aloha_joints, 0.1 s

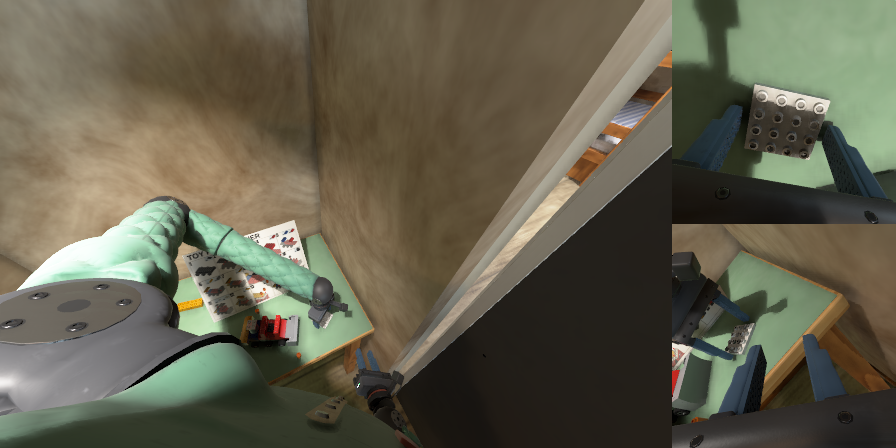R joints -15 32 -56 120 -47 -29 87, 368 43 75, 74 55 -39, 37 -81 -45, 35. L joints 53 54 -108 118 43 -63 -15, 442 241 19, 0 0 -100, -100 8 0, 74. Torso joints 903. Base. Head 25 45. Camera 131 37 914, 64 30 -71, 42 -91 0
[0.922, 0.942, -1.888, 2.062, 0.747, -1.093, -0.254, 0.67, -0.259, 0.559, -0.974, 2.086, -0.819, -0.514, 1.511, 0.31, 0.903, 0.000, 0.000, 0.000, 0.437, 0.786]

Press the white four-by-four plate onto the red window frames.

[0.922, 0.941, -1.888, 2.061, 0.749, -1.092, -0.256, 0.31, -0.259, 0.559, -0.974, 2.086, -0.819, -0.514, 1.511, 0.31, 0.903, 0.000, 0.000, 0.000, 0.434, 0.785]
